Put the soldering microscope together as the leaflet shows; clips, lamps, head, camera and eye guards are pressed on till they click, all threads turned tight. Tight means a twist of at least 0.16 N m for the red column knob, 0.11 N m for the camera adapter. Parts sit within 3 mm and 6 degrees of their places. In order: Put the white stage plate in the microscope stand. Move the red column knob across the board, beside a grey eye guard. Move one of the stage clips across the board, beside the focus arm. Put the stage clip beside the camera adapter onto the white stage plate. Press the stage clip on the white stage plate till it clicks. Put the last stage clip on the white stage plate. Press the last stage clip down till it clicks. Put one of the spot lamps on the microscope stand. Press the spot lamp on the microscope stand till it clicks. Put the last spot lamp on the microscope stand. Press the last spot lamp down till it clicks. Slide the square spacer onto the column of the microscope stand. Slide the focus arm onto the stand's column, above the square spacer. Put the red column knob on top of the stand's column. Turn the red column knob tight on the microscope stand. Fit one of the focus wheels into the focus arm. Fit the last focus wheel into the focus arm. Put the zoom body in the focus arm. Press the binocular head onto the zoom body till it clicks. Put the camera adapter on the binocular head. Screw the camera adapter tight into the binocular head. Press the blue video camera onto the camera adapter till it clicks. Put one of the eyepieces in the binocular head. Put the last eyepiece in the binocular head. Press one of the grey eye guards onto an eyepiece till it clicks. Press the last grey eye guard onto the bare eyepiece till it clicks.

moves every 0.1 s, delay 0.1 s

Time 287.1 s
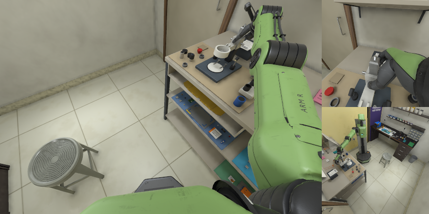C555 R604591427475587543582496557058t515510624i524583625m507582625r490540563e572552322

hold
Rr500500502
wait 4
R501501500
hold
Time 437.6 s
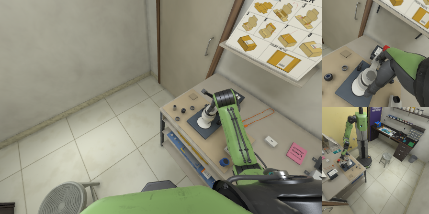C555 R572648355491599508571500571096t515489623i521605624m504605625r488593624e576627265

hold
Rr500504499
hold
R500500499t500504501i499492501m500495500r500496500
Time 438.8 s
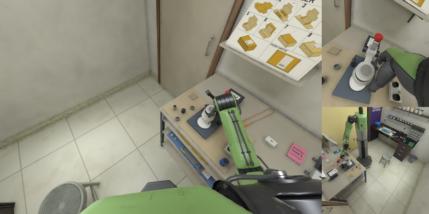C555 R577655348485599508587509549081t515500625i521594626m504597625r488598622e578627262

R512513486499517503500m500501500
R512513486499517502500
R513512486499517502500
R513512485499517501500t500499500
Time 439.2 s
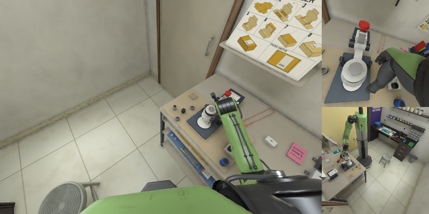C555 R582661343483598511596513526086t515497624i521597625m504597625r488598622e580627259

R513511484499517501500
R513511483499517500500
R513510484500517500500
R513510483500517499500
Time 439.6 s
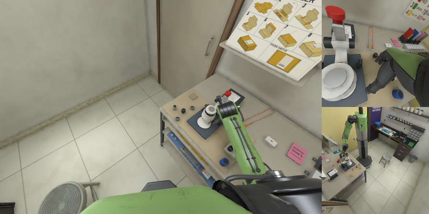C555 R588666336486598514599514500086t515496624i521598625m504597625r488598622e582626256

R514509483500517498500
R514508483500517498500
R514508483500517498500
R514507482501517497500
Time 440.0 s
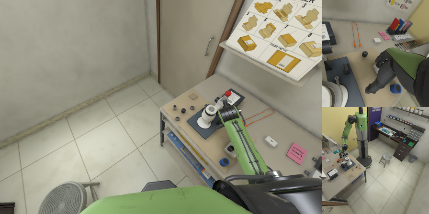C555 R595670328493598518595512472086t515496624i521598625m504597625r488598622e584625253

R514507481501517496500
R514506481501516496500
R514505482501516496500
R514505481500516495500
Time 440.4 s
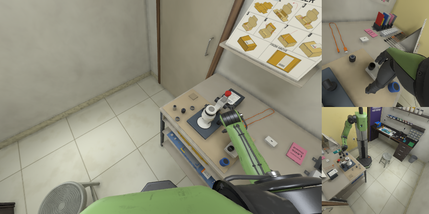C555 R601673320504598521586507449086t515496624i521598625m504597625r488598622e586624250

R514505481500516495500
R513506482500515495500
R510509486498513497500
R507512491496511499500
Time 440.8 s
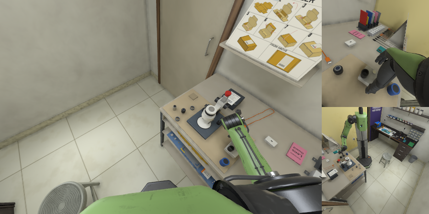C555 R607676312515597518572501431086t515496624i521598625m504597625r488598622e587624249

R504512496496508500500
R501510499497506501500
R500506500498503501500
hold
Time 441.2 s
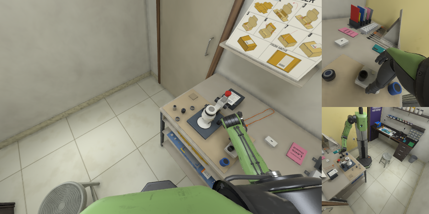C555 R608681311516598512566499425086t515496624i521598625m504597625r488598622e585625252

R500500499
hold
R500501500
R499509499501502500500
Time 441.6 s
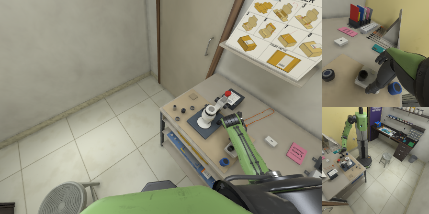C555 R608681311515598512566499425086t515496624i521598625m504597625r488598622e585625252

R498517498501504501500
R499519499500503502500
R500518501499501502500
R500515501498500502500
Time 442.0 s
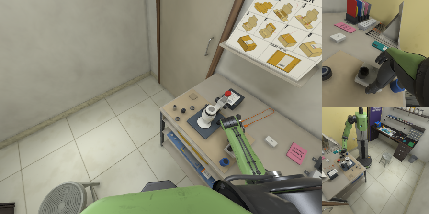C555 R608688311514598511563500422086t515496624i521598625m504597625r488598622e583626253

R500512500498500502500
R500509500
R500506501500500501500
hold
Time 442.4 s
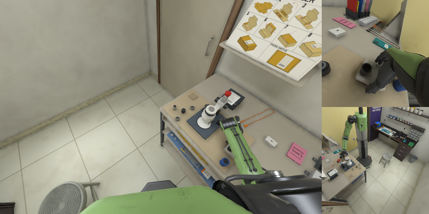C555 R608693311511599509563500422086t515496624i521598625m504597625r488598622e581627255

hold
hold
Rt500505500i500493500m500495500r500495500
hold
Ri500494500m500495500
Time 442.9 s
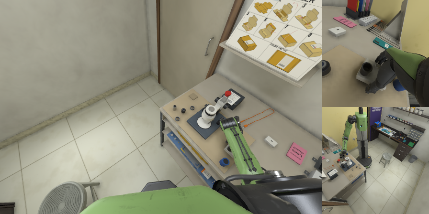C555 R608693311511599509563500422078t515500625i521592625m504594625r488594622e580627256

Rt500504500i500493500m500495500r500495500
Rt500505500i500493500m500495500
Ri500494500m500495500r500495500
Rt500504500i500499500m500495500r500495500
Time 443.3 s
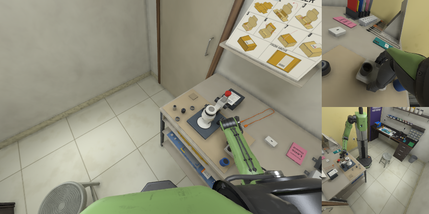C555 R608693311511599509563500422068t515504624i521587625m504588625r488589622e580627256

R499500500t500499500m500495500r500495500
Rt500506500i500495500m500499500r500494500
Rt501522499i500486500m500495500r500498500
Rt502538494i500478498m500491499r500496500
Rt502542492i500476497m500489498r500495500
Rt502542491i500475497m500487498
